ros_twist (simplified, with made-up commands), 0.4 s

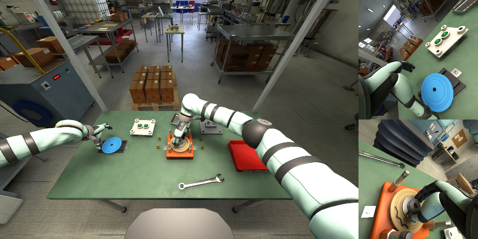R 462 -4 75, 0 -2 -100, -80 60 -1, 35, tips 13 15 104, 16 63 106, 3 62 106. L 470 378 85, -1 0 -100, -100 0 1, 81, tips 12 23 96, 18 -102 96, 4 -103 97. Base. Head 0 42. Camera 118 2 600, 69 0 -73, 0 -100 0

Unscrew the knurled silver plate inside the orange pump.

right_twist: {linear: {x: -0.003, y: 0.005, z: 0.000}, angular: {x: 0.00, y: -0.02, z: -1.97}}
right_gripper: {position: 0.036}
right_thumb: {thumb_x: -0.003, thumb_y: 0.002, thumb_z: 0.000}
right_index: {index_x: 0.003, index_y: 0.001, index_z: 0.000}
right_middle: {middle_x: 0.002, middle_y: 0.005, middle_z: 0.000}
left_twist: {linear: {x: -0.001, y: 0.000, z: 0.000}, angular: {x: 0.00, y: 0.00, z: 0.00}}
left_gripper: {position: 0.081}
left_thumb: {thumb_x: 0.000, thumb_y: 0.000, thumb_z: 0.000}
left_index: {index_x: 0.000, index_y: 0.000, index_z: 0.000}
left_middle: {middle_x: 0.000, middle_y: 0.000, middle_z: 0.000}
cmd_vel: {linear: {x: 0.000, y: 0.000}, angular: {z: 0.000}}
head: {pan: 0.00, tilt: 0.00}
